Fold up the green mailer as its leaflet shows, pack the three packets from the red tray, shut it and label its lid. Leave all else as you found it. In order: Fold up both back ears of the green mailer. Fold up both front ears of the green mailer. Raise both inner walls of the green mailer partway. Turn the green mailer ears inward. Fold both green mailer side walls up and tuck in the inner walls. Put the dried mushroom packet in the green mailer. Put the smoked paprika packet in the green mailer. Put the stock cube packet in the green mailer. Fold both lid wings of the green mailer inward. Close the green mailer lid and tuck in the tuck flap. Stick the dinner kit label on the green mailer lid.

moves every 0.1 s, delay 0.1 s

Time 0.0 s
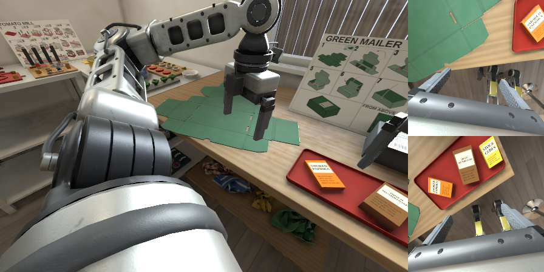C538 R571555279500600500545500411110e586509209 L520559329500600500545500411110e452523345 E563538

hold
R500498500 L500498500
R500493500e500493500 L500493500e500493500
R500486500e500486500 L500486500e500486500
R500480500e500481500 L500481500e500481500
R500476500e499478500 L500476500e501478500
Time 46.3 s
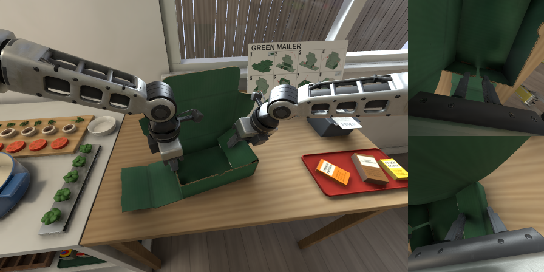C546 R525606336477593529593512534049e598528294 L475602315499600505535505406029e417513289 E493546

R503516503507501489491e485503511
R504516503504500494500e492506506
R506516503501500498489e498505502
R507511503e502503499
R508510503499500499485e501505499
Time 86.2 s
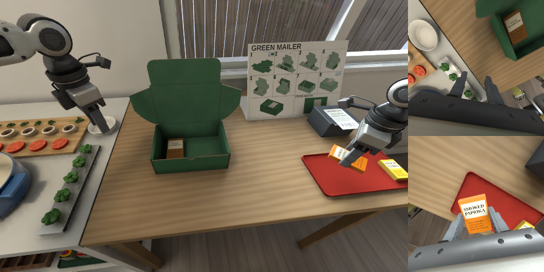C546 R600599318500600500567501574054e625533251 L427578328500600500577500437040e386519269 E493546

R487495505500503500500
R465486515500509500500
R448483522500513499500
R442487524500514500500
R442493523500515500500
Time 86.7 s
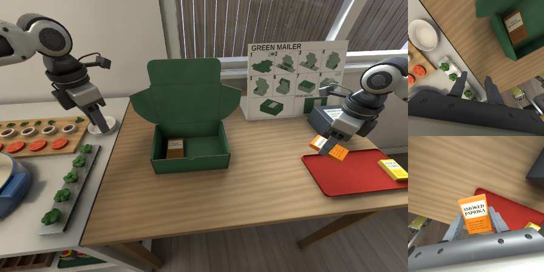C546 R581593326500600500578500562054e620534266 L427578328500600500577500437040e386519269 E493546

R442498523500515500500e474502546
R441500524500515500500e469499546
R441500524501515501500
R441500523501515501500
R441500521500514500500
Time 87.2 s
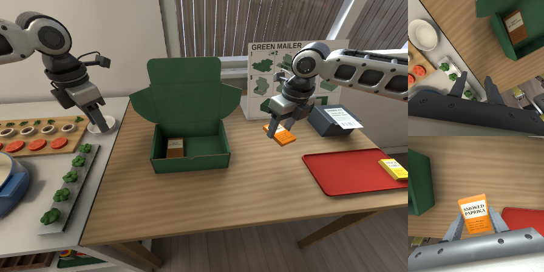C546 R548592339500600500593500537054e602534291 L427578328500600500577500437040e386519269 E493546

R440500515500513500500
R438500507501511500500
R437500501501510500500e454500523
R437500498500509501500e451500520
R443509498500508501500e454503515
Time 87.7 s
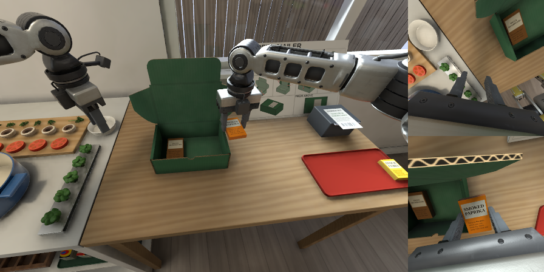C546 R514593342500600499599500517054e576536306 L427579328500600500577500437040e386519269 E493546

R453525498500507500500e460513509
R469540499501505500500e471520504
R486550499
R498547500
R501534500
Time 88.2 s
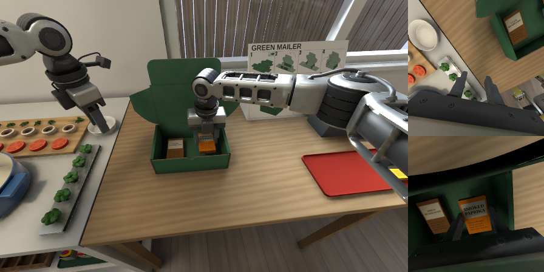C546 R499614342501600500600499509054e561546307 L427578328500600500577500437040e386519269 E493546

R501518500
R501507500
hold
hold
hold
hold
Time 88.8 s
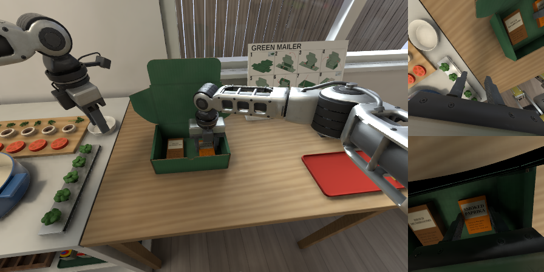C546 R500618342500600500600500509054e561549307 L427578328500600500577500437040e386519269 E493546

hold
hold
R500499500
hold
hold
hold
R500500500500500500510
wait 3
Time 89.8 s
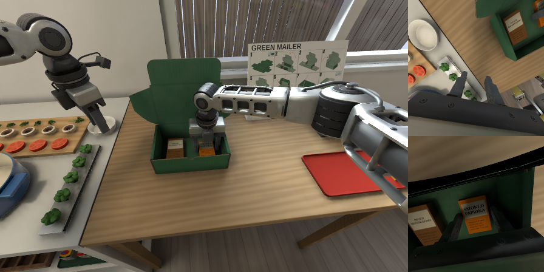C546 R500618342500600500600500509064e561549307 L427578328500600500577500437040e386519269 E493546

R500485500
R500457500
R508441501500500501497e514470503
R521444501e523469500
R538461501499500500500
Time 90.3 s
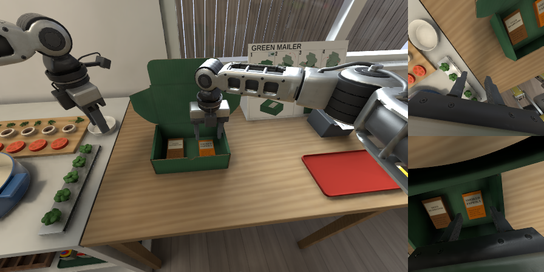C546 R504597342499600501600500509061e568538308 L427578328500600500577500437040e386519269 E493546

R555483502
R565497502
R567501501
R567501498500501500500e546497474
R566500493
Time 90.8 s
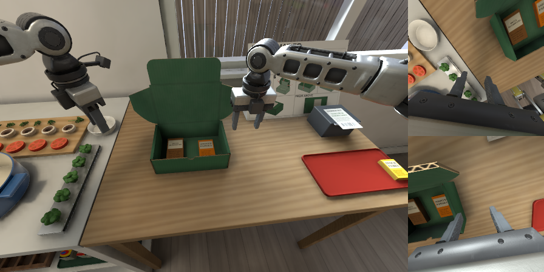C546 R538593342499600500600501509061e594536297 L427578328500600500577500437040e386519269 E493546

R566500489
R566501488
R566500487
R565500486499501499500
R565500486
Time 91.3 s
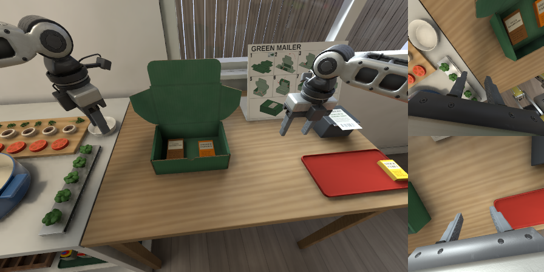C546 R574593336499600500600501508061e615535276 L427579328500600500577500437040e386519269 E493546

R566500487
R566500487
R565500487500501500500
R565500487
R565500487
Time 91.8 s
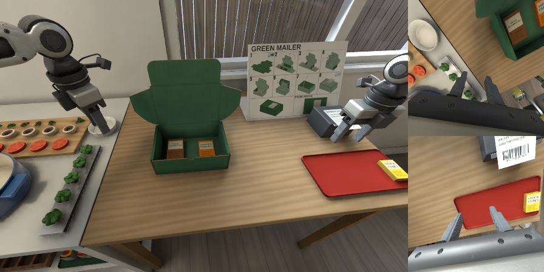C546 R611593328499600500600501507061e623534258 L427579328500600500577500437040e386519269 E493546

R565500487
R565500487
R564505487500501499500
R561513488
R546525490
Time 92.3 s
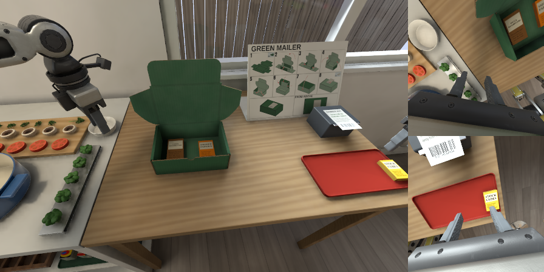C546 R646596321499600500600501506061e625534253 L427579328500600500577500437040e386519269 E493546

R522539496
R505540500
R500529501
R499515500
R499505500
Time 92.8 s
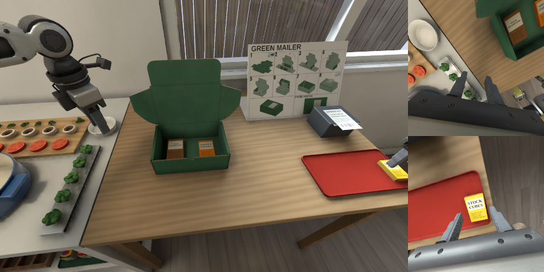C546 R652612320500600500600500506061e624537257 L427579328500600500577500437040e386519269 E493546

hold
hold
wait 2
R501509501
R502517502
R502515501500499500500
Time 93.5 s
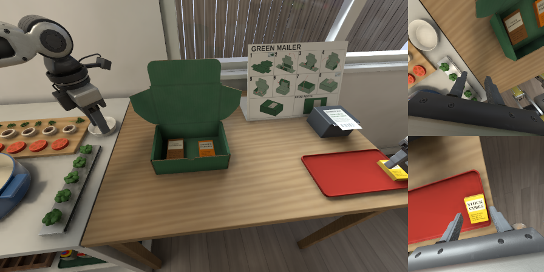C546 R652615320500600500600500506061e623538259 L427579328500600500577500437040e386519269 E493546

R501508500
hold
R500501500
R500501500500500500481
hold
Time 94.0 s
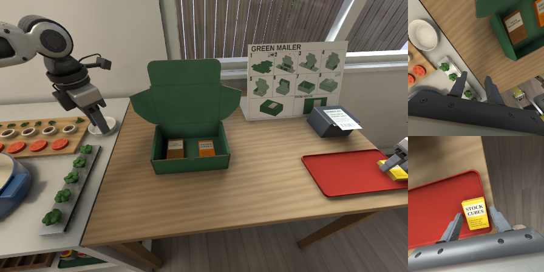C546 R652618320500600500600500507057e623539259 L427579328500600500577500437040e386519269 E493546

hold
hold
R500498500500500500496
R500486500
R500472500
R499459500
